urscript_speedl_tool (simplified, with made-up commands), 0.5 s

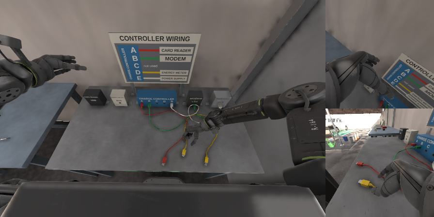R 137 622 211, -25 75 -61, -93 0 38, 18, tips 12 18 105, 13 61 106, 5 36 62, -8 34 55, -18 33 50. L -286 234 347, 65 45 61, 72 -11 -68, 81, tips 13 10 103, 18 -89 104, 3 -89 105, -11 -90 102, -24 -88 86. Base. Camera 665, 0 82 57, 100 0 0

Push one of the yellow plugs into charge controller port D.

right: speedl(in_tool([0.025, 0.002, 0.061, -0.01, -0.01, 0.15]), a=5)
right: rq_move(209)
right: set_thumb([0.000, 0.005, -0.001])
right: set_index([0.000, -0.006, 0.000])
right: set_middle([0.000, 0.002, -0.001])
right: set_ring([0.000, -0.002, 0.001])
right: set_little([-0.001, 0.000, 0.002])
left: speedl(in_tool([0.000, 0.000, 0.000, 0.00, 0.00, 0.00]), a=5)
left: rq_move(0)
left: set_thumb([0.000, 0.000, 0.000])
left: set_index([0.000, 0.000, 0.000])
left: set_middle([0.000, 0.000, 0.000])
left: set_ring([0.000, 0.000, 0.000])
left: set_little([0.000, 0.000, 0.000])
set_base([0.000, 0.000, 0.000])
